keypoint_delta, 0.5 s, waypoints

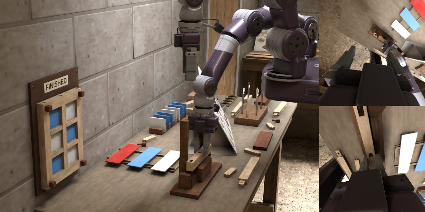R 149 606 1586, -2 100 -3, -93 -1 37, 21. L 91 310 1453, 0 100 0, -4 0 100, 94. Base. Camera 710, 0 27 96, 100 -1 0

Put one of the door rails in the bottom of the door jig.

R500512502493500507507500501 L500500500 B500500500
